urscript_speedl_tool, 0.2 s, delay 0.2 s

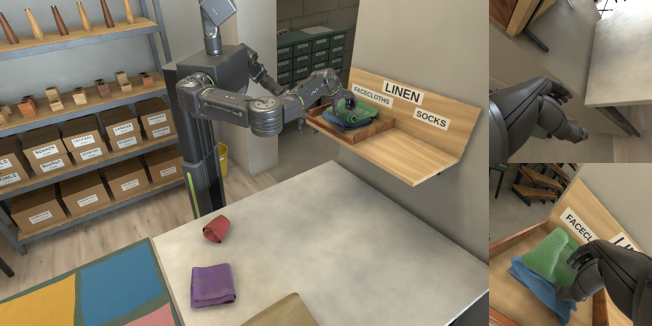R 339 524 1039, 15 98 9, 84 -18 51, 44, tips 13 11 104, 18 68 106, 3 67 105, -11 68 102, -23 70 92. L 259 751 1269, 12 99 -6, -90 13 42, 60, tips 13 -3 104, 18 -76 105, 3 -75 105, -11 -76 102, -23 -77 91. Base. Camera 907, -4 58 81, 100 8 0

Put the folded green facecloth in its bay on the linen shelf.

speedl(in_tool([0.001, -0.002, 0.007, 0.00, 0.00, 0.00]), a=5) # right
rq_move(116) # right
set_thumb([0.000, 0.000, 0.000]) # right
set_index([0.000, 0.000, 0.000]) # right
set_middle([0.000, 0.000, 0.000]) # right
set_ring([0.000, 0.000, 0.000]) # right
set_little([0.000, 0.000, 0.000]) # right
speedl(in_tool([0.000, 0.000, 0.000, 0.00, 0.00, 0.00]), a=5) # left
rq_move(66) # left
set_thumb([0.000, 0.000, 0.000]) # left
set_index([0.000, 0.000, 0.000]) # left
set_middle([0.000, 0.000, 0.000]) # left
set_ring([0.000, 0.000, 0.000]) # left
set_little([0.000, 0.000, 0.000]) # left
set_base([0.000, 0.000, 0.00])
